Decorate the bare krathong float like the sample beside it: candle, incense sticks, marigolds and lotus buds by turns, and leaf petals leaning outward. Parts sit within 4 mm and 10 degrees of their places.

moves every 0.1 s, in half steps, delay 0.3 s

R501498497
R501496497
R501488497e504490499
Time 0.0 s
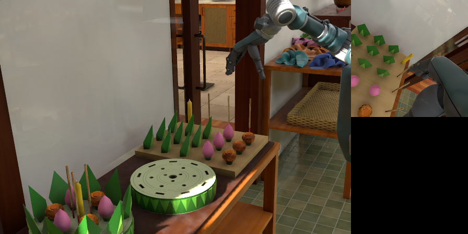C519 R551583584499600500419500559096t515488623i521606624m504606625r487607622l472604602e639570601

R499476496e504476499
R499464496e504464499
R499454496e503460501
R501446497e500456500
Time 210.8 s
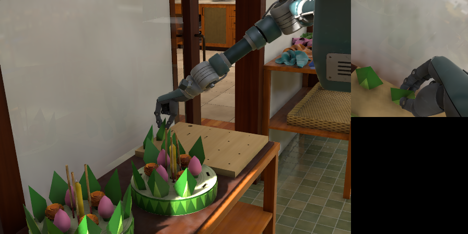C519 R484627594477597493415484549008t515534625i524556626m506557626r490540566l479539560e587539589

R500416496l501501498
R504396489500498500500e519426511
R518398460500490500500r500501498l500501498e530428512
R534414425500482500500
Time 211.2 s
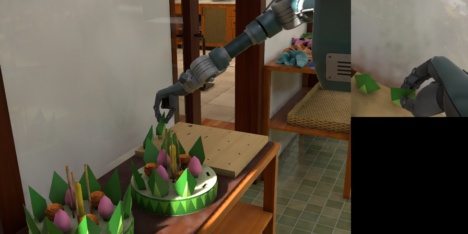C519 R484617594477597493415484549007t515535625i524556625m507557626r490540562l479539557e589533591

R546444399500476500500
R552468385500472500500
R554484379499470498500
R553488378499470498500
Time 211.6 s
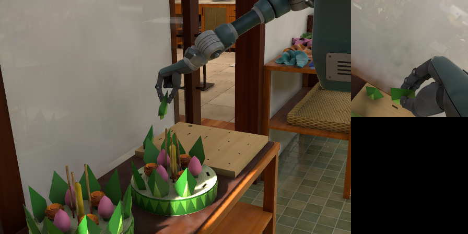C519 R490599581478597491410483539006t515535625i524556625m507557626r490541560l479540555e597521593

R553490378500470500500
R555490377500470500500
R556490379500470500500
R555490377500468500500
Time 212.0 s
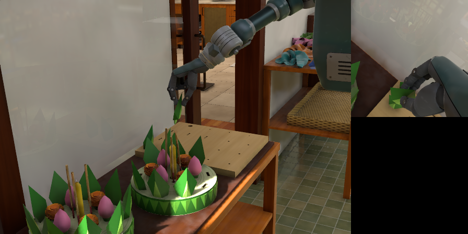C519 R502596556480597487403483519006t515535625i524556625m507557626r490541560l479540555e604522593

R553494378500468500500
R551504383499472498500
R541536408499478498500e483554497
R529568437500484500500e495584494
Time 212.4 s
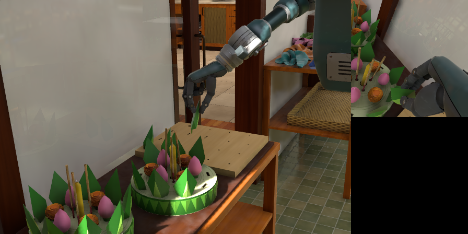C519 R514594531484597483402483497006t515535625i524556625m507557626r490541560l479540555e603524593

R516572470500492500500e506580490
R506556490e514556493
R503530496e513530496
hold
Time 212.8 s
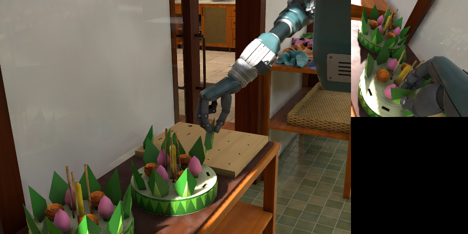C519 R520605517486597481402484485006t515535625i524556625m507557626r490541560l479540555e600538592

hold
R499500498
R499502498
R500518496499504498500e507522496
